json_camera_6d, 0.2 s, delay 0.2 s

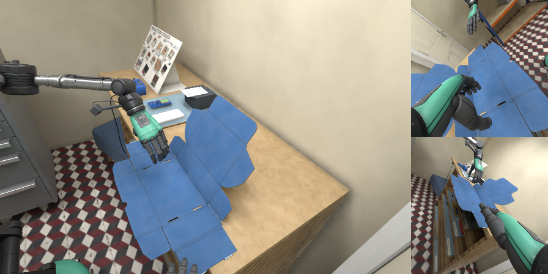R -66 350 392, -4 56 83, 11 -82 56, 28, tips 56 104 74, 27 141 100, 4 153 102, -17 145 97, -40 122 85. L -183 51 716, 6 73 68, -61 -51 61, 70, tips 15 -4 124, 21 -89 125, 4 -89 126, -12 -90 122, -28 -92 108. Base. Camera 1366, 7 -79 -61
{"right": {"position": [-0.066, 0.350, 0.392], "rotation": [-0.994, -0.109, 0.028, 0.106, -0.822, 0.559], "gripper": 0.028, "thumb": [0.056, 0.104, 0.074], "index": [0.027, 0.141, 0.100], "middle": [0.004, 0.153, 0.102], "ring": [-0.017, 0.145, 0.097], "little": [-0.040, 0.122, 0.085]}, "left": {"position": [-0.183, 0.051, 0.716], "rotation": [-0.790, 0.452, -0.415, -0.610, -0.508, 0.608], "gripper": 0.070, "thumb": [0.015, -0.004, 0.124], "index": [0.021, -0.089, 0.125], "middle": [0.004, -0.089, 0.126], "ring": [-0.012, -0.090, 0.122], "little": [-0.028, -0.092, 0.108]}, "base": [0.000, 0.000, 0.000]}

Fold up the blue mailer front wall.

{"right": {"position": [-0.151, 0.344, 0.453], "rotation": [-0.980, -0.172, 0.099, 0.198, -0.835, 0.513], "gripper": 0.028, "thumb": [0.056, 0.105, 0.074], "index": [0.026, 0.144, 0.097], "middle": [0.004, 0.153, 0.102], "ring": [-0.017, 0.145, 0.097], "little": [-0.040, 0.122, 0.085]}, "left": {"position": [-0.122, 0.111, 0.728], "rotation": [-0.789, 0.520, -0.328, -0.595, -0.510, 0.622], "gripper": 0.070, "thumb": [0.015, -0.004, 0.124], "index": [0.021, -0.089, 0.125], "middle": [0.004, -0.090, 0.125], "ring": [-0.012, -0.090, 0.122], "little": [-0.028, -0.092, 0.109]}, "base": [0.000, 0.000, 0.000]}
